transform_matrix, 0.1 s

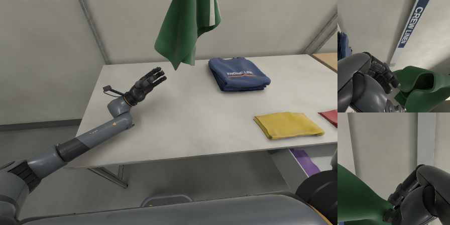R 557 -95 1333, 27 -65 -71, 93 37 1, 2, tips 19 34 123, 24 53 126, 6 52 125, -13 48 121. L 528 5 1080, -30 -68 67, -87 48 11, 31, tips 16 -24 123, 26 -70 125, 6 -71 125, -15 -71 121. Base. Head -5 52. Camera 125 -6 1365, 61 -5 -79, -9 -100 0
right matrix: -0.256 0.928 0.270 0.557 0.658 0.371 -0.655 -0.095 -0.708 0.010 -0.706 1.333; gripper: 0.002; thumb: 0.019 0.034 0.123; index: 0.024 0.053 0.126; middle: 0.006 0.052 0.125; ring: -0.013 0.048 0.121
left matrix: 0.393 -0.871 -0.295 0.528 0.551 0.480 -0.683 0.005 0.736 0.106 0.668 1.080; gripper: 0.031; thumb: 0.016 -0.024 0.123; index: 0.026 -0.070 0.125; middle: 0.006 -0.071 0.125; ring: -0.015 -0.071 0.121
base: 0.000 0.000 0.000
head: -0.086 0.908

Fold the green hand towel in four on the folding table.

right matrix: -0.279 0.915 0.292 0.556 0.649 0.404 -0.645 -0.095 -0.708 0.010 -0.706 1.337; gripper: 0.000; thumb: 0.023 0.074 0.101; index: 0.022 0.024 0.111; middle: 0.006 0.039 0.118; ring: -0.012 0.048 0.120
left matrix: 0.454 -0.836 -0.309 0.528 0.554 0.537 -0.636 -0.003 0.698 0.118 0.707 1.083; thumb: 0.016 -0.023 0.123; index: 0.025 -0.070 0.125
